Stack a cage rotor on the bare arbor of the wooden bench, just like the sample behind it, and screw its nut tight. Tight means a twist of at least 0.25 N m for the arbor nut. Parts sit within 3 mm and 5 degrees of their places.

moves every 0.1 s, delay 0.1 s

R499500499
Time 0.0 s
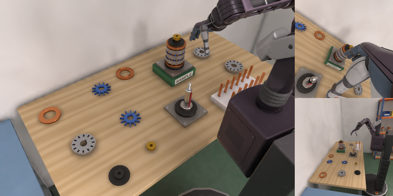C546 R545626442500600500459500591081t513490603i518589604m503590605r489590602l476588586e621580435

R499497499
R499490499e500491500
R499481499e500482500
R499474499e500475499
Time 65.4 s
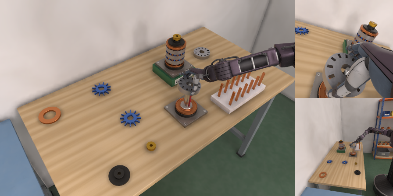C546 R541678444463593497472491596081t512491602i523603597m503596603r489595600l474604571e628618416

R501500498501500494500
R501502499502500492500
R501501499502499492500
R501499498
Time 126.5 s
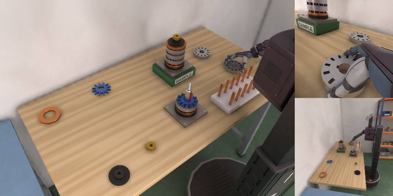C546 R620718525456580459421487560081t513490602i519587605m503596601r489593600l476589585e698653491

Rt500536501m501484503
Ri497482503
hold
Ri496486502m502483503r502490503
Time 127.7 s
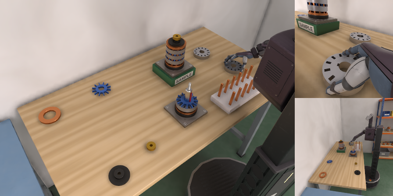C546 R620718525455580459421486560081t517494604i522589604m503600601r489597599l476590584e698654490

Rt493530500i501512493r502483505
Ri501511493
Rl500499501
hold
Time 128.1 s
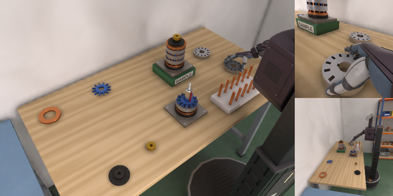C546 R620718525456580460421487560081t516493604i524600599m503599601r489596599l477590584e698653491

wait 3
R500500499
R500499499
R500498499
R500497499
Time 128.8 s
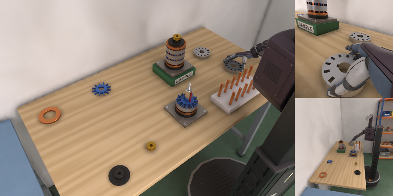C546 R620718525456580460421487560081t514492603i524603597m503597602r489595600l476590585e698653491

hold
R500496499
R500495499
R499493499
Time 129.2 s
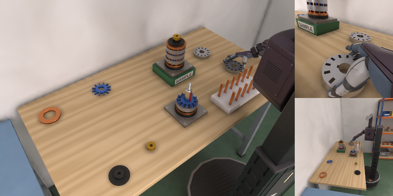C546 R620718525456580459421487560081t512492603i524604597m503597602r489594600l476589585e699653491

R499491499
R499488499
R500486499
R500487500
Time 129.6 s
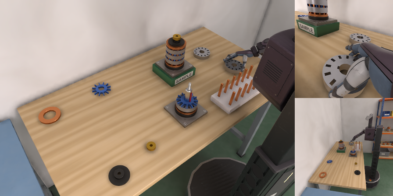C546 R620716525456580459421487560081t509491603i524604597m503596602r489594601l476589585e699652491

R500489500
hold
hold
hold
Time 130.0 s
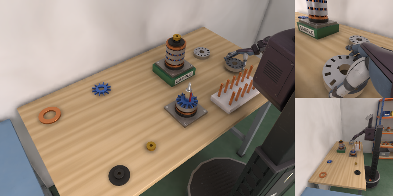C546 R620713525456580459421487560081t509491603i524604597m503596602r489594601l476589585e700650491

R500491499
R499485498
R499475498
R498469497501499499500
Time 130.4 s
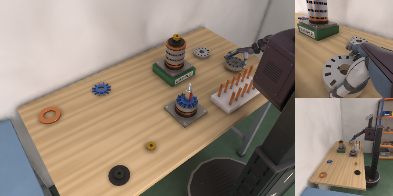C546 R620711525456580459421487560081t509491603i524604597m503596602r489594601l476589585e701649491

R497463496
R496457494500498500500
R494454493500497500500
R493455492500497500500
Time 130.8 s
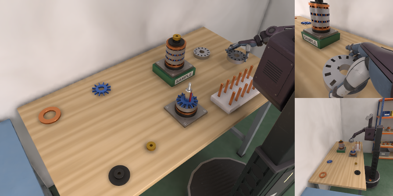C546 R619697524457580458420488558081t509491603i524604596m503596602r489594601l476589585e704642491

R493456492500497500500
R493456492500497500500
R493456493501497500500e504482500
R493456492501497500500e502483501
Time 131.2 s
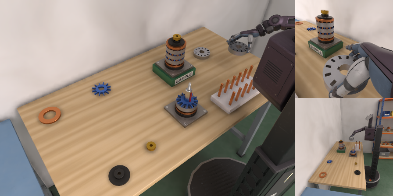C546 R616681521459580456417488555081t509491603i525604596m503596603r489594601l476589585e706635491

R493456492e501485501
R492457491500497500500e501486501
R489461488500496500500e497488504
R484467483500493500500e495491506
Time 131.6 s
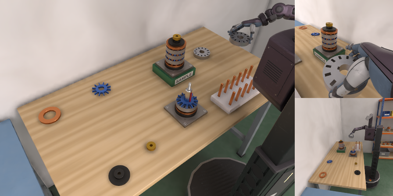C546 R613665518461581455415488552081t510492603i525605596m503596602r489594601l476589585e707629491

R474477473500490500500e487495512
R465485465501486500500e481496517
R459493458501484500500e471499522
R457496456500482500500e466500524
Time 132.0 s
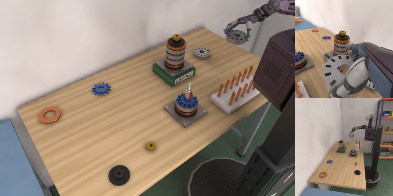C546 R603658507469581450409488539081t510491603i525605596m503596602r489594601l476589585e702627496

R456498454500482500500e459501525
R456498454500482500500e455500524
R456497454501483500500e450501522
R456497454501482500500e445499520
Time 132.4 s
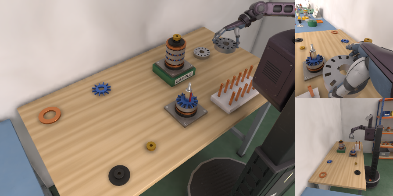C546 R587658490482581443402489515081t510491603i525605596m503596602r489594600l476589585e686627505

R456498454500482500500e441502516
R456497454500482500500e438502512
R455496454500483501500e436502507
R455499454501483501500e434501502
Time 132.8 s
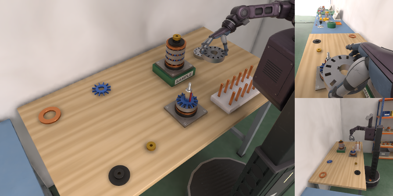C546 R570658472497581441401490491081t510491603i525605596m503596602r488594600l476589585e663627512

R456499455501483500500e434503496
R458502455501483500500e434506490
R461510458500484500500e440512485
R465519464500487501500e446517481
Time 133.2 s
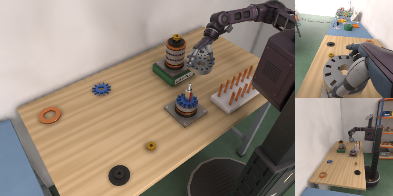C546 R554660454511581442406490468081t510491603i525605596m503596602r488594600l476589585e636629510

R475524474500490501500e463520483
R485526484501494501500e477519487
R494530492i501509492e490518492
R498530497i499507494e497517495
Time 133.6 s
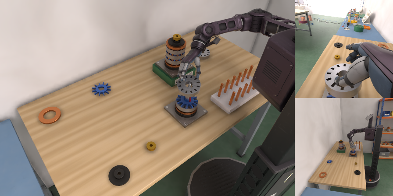C546 R545669445518581444411490456058t510520604i525606596m504577605r491581604l476589585e620636504

R501492501500500500500i498506495e500496501
Ri498506495
R501484500
Ri499505495
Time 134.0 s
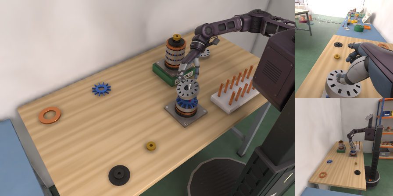C546 R545669445518581444411490456058t510524604i523613590m504576605r491580604l476589585e620637503

Ri500505495
R499501499500501499500t503474501i497483512m499504501r498500498l500493504
R498502499501502497500t503465499i496478515m499516500r498512497l500501499
R496503498503503494500t503461493i496492505m499525492r499522491l500512491
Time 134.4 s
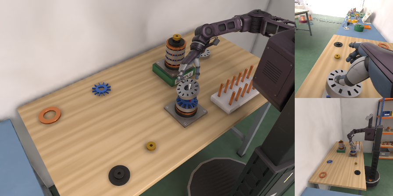C546 R545669445518581444410490457069t511512606i521608594m504579605r490580603l476586587e620637503

R494505497504504491500t501468487i498508492m500528485r500528485l498518485
R492506497505505489500t498477486m500519487
R492506497505506488500t499487490e485490493
R492506497505506488500t500495495i500502498m500504498l499503496e485493492
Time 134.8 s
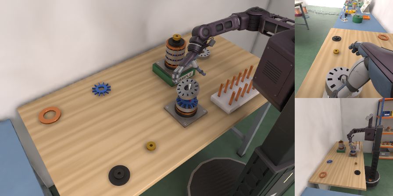C546 R543671444525581447408504462081t512472593i518609591m504609592r490609589l475601574e616633502

R492506497505506488500t501498497r500501499l499503496e485496491
R493507497505505489500e484498490
R494508497505505490500e485502490
R496509498504504491500
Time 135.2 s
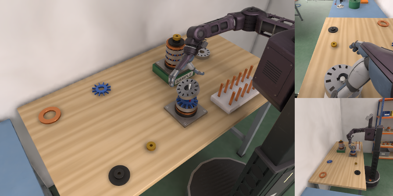C546 R540674443534580450407521470081t513469589i518610590m504611591r489611587l474603573e610631498

R500510499
R503512500501501498500l500502497e501510499
R505514500e506516501
R506514501e506516501
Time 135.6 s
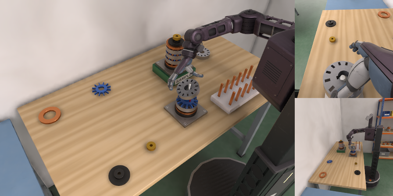C546 R541678443538578451408528473081t513469589i518610590m504611591r489611587l475603572e607633496

R506513501e506511502
R506513501e506509502
R505511500
R503509500
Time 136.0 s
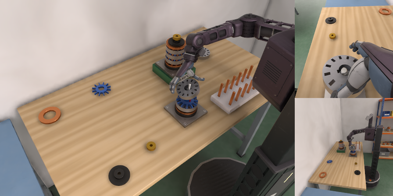C546 R543683444538579451408528473081t513469589i518610590m504611591r489611587l475603572e610638497

hold
hold
hold
Rt500504504i500494504m500494504r500495504l502495506
Rt500504505
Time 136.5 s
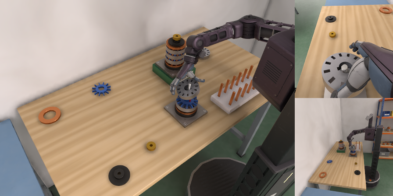C546 R543685444538579451408528473081t513469589i518610590m504611591r489611588l475603572e610640497

Rt500504504i500495504m500494504r500496504l501495505
Rt500503502i500496503m500495504r500496504l500495504
Ri500497503m500496504r500496503l500495504
Rt500502501i500496503m500495503r500495504l500492506
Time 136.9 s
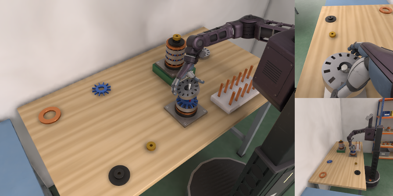C546 R543685444538579451408528473081t513473593i518603595m504603597r490605593l477594581e610640497

Rt500497498i500496503m500495503r500495504l500492505
Ri500495504m500494504r500495503l500497502
Ri500495503r500494504
Ri500494504m500495503r500494503l500502499
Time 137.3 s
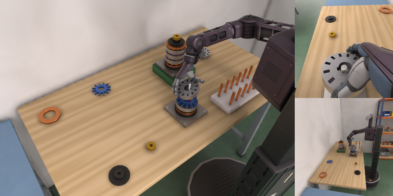C546 R543685444538579451408528473081t513472592i518598599m504597601r490598597l476588586e610640497

Ri500493504m500499500r500495503
Rt500502501i500498501m500498500r500494503l500499500
Rt500513507i499491502m500494501l500499501
R502500499t501525512i499484504m500490502r500495502
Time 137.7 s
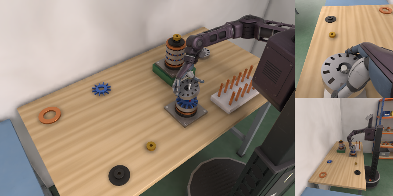C546 R543685444538579451408528473081t513472592i518595602m504596602r490593601l477588586e610640497

Rt501531511i499480504m500488502r500493502l500501500
Rt501525507i499481504m500489502r500492502l500499500
Rt501529505i499474506m500482503l500498501
Rt500529504i498473506m500481503l500498501
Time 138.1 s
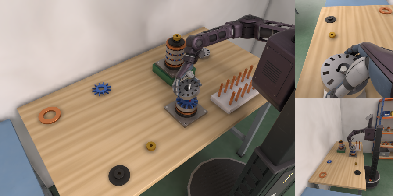C546 R542685444538579451408527473081t514486601i519592603m503593603r489591602l477587586e610640497

Rt499530504i498472506m500480503r501492502l500497502
Ri498472505m501480502
Ri497477503m502479501r502491502
Ri496481503m502478501r502490502l501498501
